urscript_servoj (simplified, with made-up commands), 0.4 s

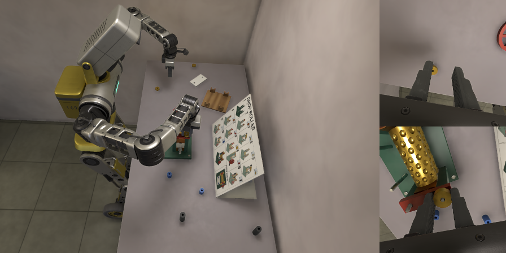R joints 111 31 -110 104 106 -78 164, 424 -105 172, 0 0 -100, 99 -11 0, 24. L joints 110 83 -107 129 -87 90 48, 319 320 152, 0 0 -100, 2 -100 0, 29. Torso joints 442. Base. Camera 393 -799 1166, 4 59 -80, 100 2 6
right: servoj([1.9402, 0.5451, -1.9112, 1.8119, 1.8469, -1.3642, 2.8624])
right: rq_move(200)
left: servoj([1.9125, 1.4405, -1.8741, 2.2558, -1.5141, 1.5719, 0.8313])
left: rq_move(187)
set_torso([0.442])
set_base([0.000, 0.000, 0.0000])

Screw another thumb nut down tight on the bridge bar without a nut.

right: servoj([1.9398, 0.5451, -1.9106, 1.8122, 1.8463, -1.3646, 2.8651])
right: rq_move(172)
set_base([0.000, 0.000, 0.0001])
